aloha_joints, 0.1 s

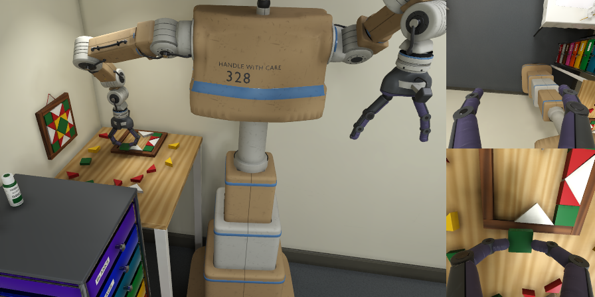R joints -42 74 -95 87 48 -10 -4, -196 -525 49, 0 0 -100, 8 100 0, 33, tips 0 -25 130, 0 24 131. L joints 137 22 -123 85 -84 44 -127, 409 257 480, 0 0 -100, 0 -100 0, 126, tips 0 75 146, 0 -74 147. Torso joints 655. Base. Camera 1068 -95 840, -85 -1 -53, -2 100 3
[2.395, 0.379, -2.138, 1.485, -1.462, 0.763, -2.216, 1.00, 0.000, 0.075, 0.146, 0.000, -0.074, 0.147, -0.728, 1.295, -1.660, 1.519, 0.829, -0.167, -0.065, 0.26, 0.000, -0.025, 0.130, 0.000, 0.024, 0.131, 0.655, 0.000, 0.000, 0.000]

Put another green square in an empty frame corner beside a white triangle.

[2.393, 0.378, -2.140, 1.482, -1.461, 0.763, -2.218, 1.00, 0.000, 0.075, 0.146, 0.000, -0.074, 0.147, -0.811, 1.175, -1.655, 1.260, 0.895, -0.086, 0.072, 0.14, 0.000, -0.020, 0.128, 0.000, 0.016, 0.127, 0.655, 0.000, 0.000, 0.000]
